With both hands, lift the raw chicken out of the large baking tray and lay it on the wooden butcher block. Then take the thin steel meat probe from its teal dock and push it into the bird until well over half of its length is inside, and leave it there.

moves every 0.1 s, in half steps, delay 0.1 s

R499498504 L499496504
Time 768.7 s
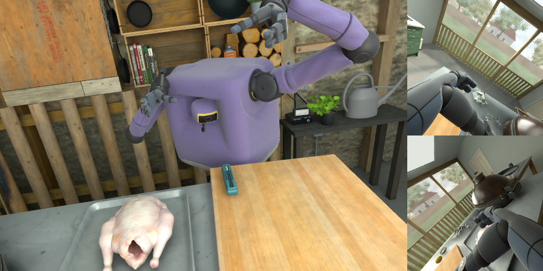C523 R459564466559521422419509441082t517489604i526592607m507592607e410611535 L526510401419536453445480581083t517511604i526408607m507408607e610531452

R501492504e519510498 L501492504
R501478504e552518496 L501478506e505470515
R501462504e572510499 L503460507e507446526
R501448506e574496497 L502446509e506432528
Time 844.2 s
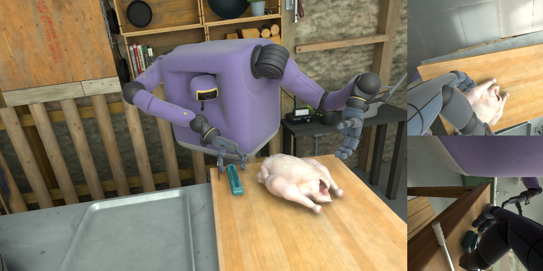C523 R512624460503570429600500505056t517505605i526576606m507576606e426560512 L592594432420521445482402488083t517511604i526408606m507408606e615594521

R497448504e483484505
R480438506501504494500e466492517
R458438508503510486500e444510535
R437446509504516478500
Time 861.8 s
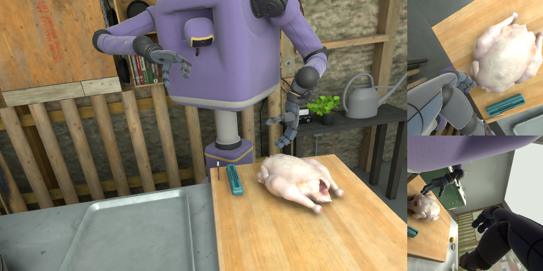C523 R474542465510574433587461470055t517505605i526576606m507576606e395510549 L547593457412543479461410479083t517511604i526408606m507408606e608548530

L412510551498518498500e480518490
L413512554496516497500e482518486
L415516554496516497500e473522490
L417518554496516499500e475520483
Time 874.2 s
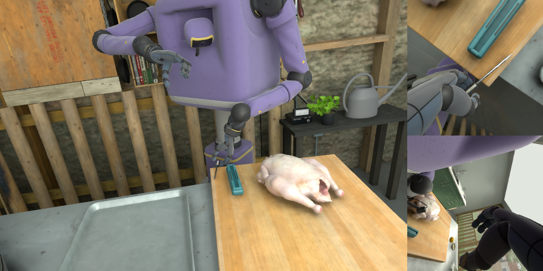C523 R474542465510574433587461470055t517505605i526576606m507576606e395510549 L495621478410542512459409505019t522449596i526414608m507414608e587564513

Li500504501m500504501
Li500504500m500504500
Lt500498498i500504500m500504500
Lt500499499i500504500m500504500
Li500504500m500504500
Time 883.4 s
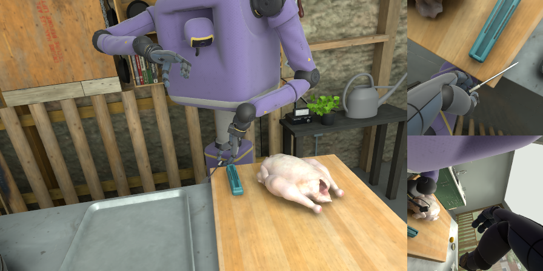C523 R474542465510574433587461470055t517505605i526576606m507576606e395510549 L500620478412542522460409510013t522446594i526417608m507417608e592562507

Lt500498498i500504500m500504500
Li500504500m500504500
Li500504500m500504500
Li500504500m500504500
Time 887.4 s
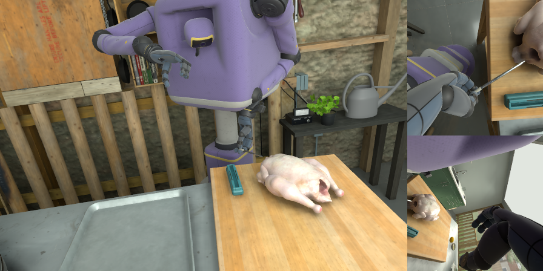C523 R474542465510574433587461470055t517505605i526576606m507576606e395510549 L520613481431542441469409472000t521445593i526433607m507433607e588548552

hold
L502498500502500500500
L507498493507504506500
L514498482510506510500
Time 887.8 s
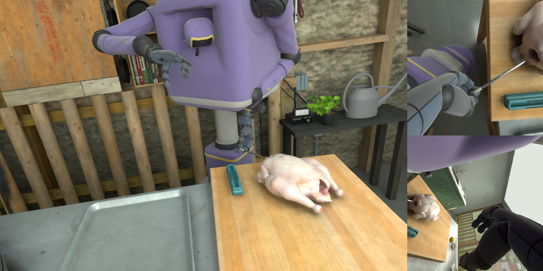C523 R474542465510574433587461470055t517505605i526576606m507576606e395510549 L520613481431542441469409471000t521445593i526433607m507433607e588548551

L522498472508504510500
L526498464504502509500
L528498463498502508500e540504455
L528498461497502505500e540500457
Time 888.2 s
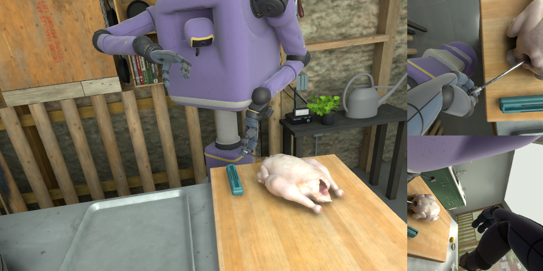C523 R474542465510574433587461470055t517505605i526576606m507576606e395510549 L523613476427541446474409467000t521445593i526433607m507433607e596550543

L529498459495500505500e533498460
L529500459494500507500e530498463
L528502461496500507500e522498472
L528500463496500507500e512500482
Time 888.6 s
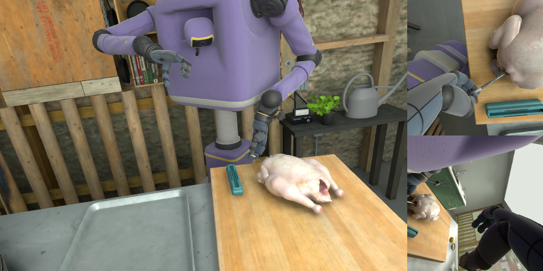C523 R474542465510574433587461470055t517505605i526576606m507576606e395510549 L530613466424535445479407470000t521445593i526433607m507433607e604549534

L526500464494500507500e504502489
L523500468495500505500e502502492
L520500473497500504500e502502490
L517500479497500504500e502502490
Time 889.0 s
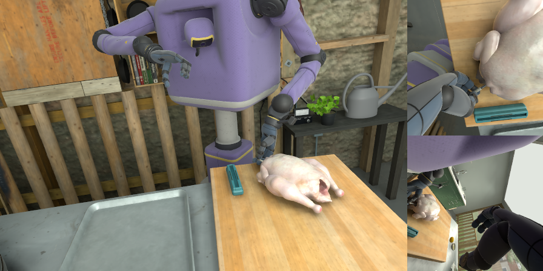C523 R474542465510574433587461470055t517505605i526576606m507576606e395510549 L535614457423529444484405473000t521445593i526433607m507433607e606550531

Le501502494
L504498499
hold
hold
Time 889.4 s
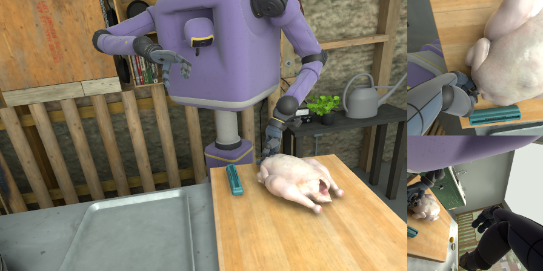C523 R474542465510574433587461470055t517505605i526576606m507576606e395510549 L537614454422528444485405474000t521445593i526433607m507433607e607550529

Lt499505503i500497500m500497500
Lt500505503
Lt500505503i500496500m500496500
Lt500506503i500496500m500496500
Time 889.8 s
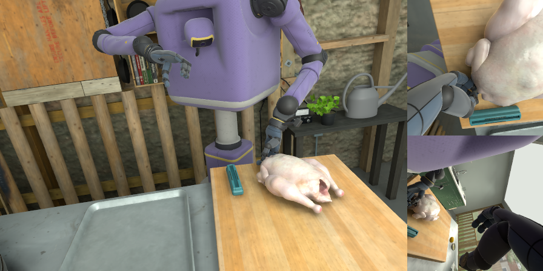C523 R474542465510574433587461470055t517505605i526576606m507576606e395510549 L538614454422528444485405474002t521448595i526431607m507431607e607550529

Lt499505503
Lt499505503
Lt498505503
Lt498506503
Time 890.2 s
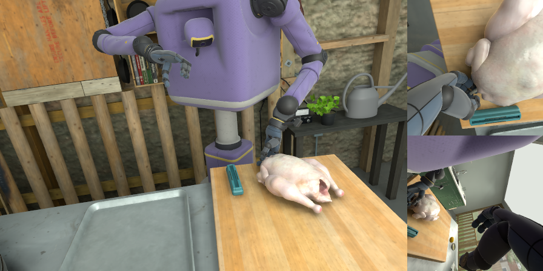C523 R474542465510574433587461470055t517505605i526576606m507576606e395510549 L538614454422528444485405474012t521454598i526427607m507427607e607550529

Lt498506503
Lt499506502i500500499m500500499
Lt499506502
Lt499506502
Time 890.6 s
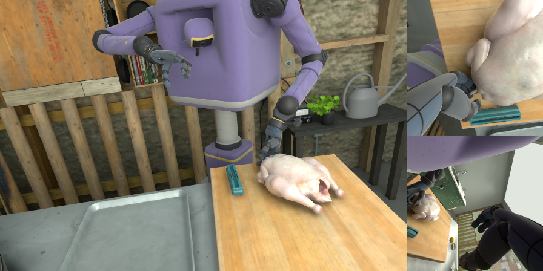C523 R474542465510574433587461470055t517505605i526576606m507576606e395510549 L538614454422528444485405474018t519461602i526427607m507427607e607550529

L503498505t499520504i500504500m500504500
L515498515t499534503i500494500m500494500e503490517
L528494530e512478529
L529482549e518464542
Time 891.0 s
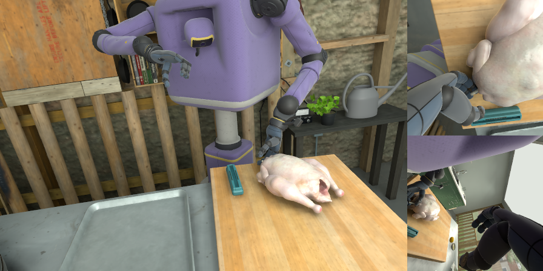C523 R474542465510574433587461470055t517505605i526576606m507576606e395510549 L539614455422528444485405474036t517479606i526428606m507428606e607549531

L522466562
L519460567
L521462568
L527464569
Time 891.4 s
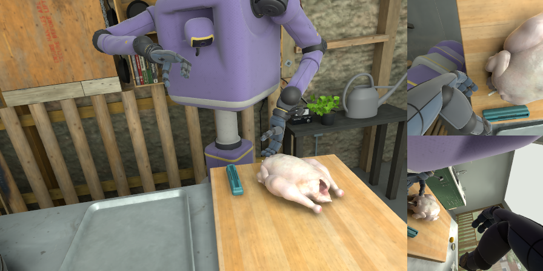C523 R474542465510574433587461470055t517505605i526576606m507576606e395510549 L544608467422528444485405474061t517498606i526421606m507421606e611539541

L529468565e500438561
L525478548e441468588
L516484532e394492597
L508484528500500502500e401494573
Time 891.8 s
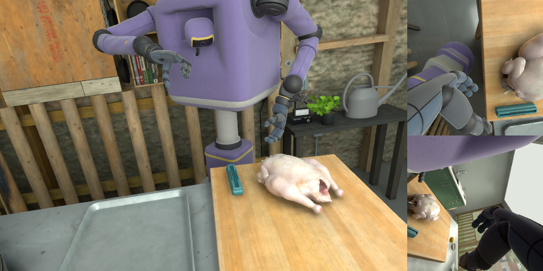C523 R474542465510574433587461470055t517505605i526576606m507576606e395510549 L550602480422528444485405473061t517498606i526421606m507421606e607528557

L505486524e436490544
Le470496518
L504498503
hold
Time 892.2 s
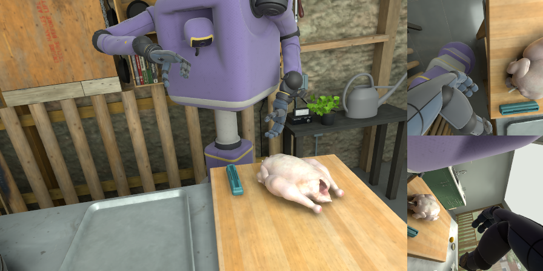C523 R474542465510573433587461470055t517505605i526576606m507576606e395510549 L551600485422528444485405473061t517498606i526421606m507421606e592527567

hold
hold
hold
hold
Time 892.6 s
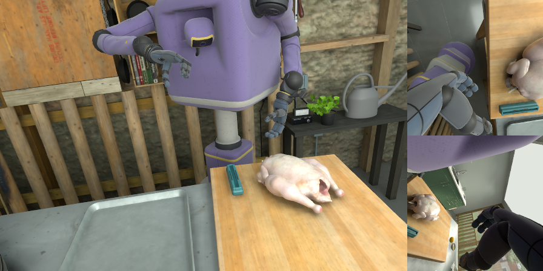C523 R474542465510574433587461470055t517505605i526576606m507576606e395510549 L551600485422528444486405473061t517498606i526421606m507421606e592527568

hold
hold
hold
hold
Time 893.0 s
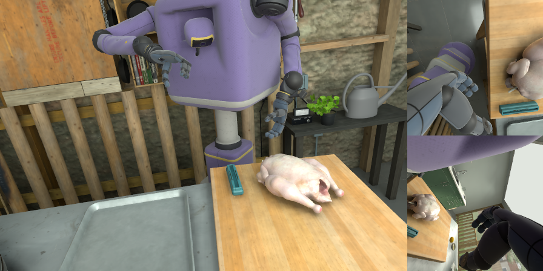C523 R474542465510574433587461470055t517505605i526576606m507576606e395510549 L551600485422528444486405473061t517498606i526421606m507421606e592527568

done
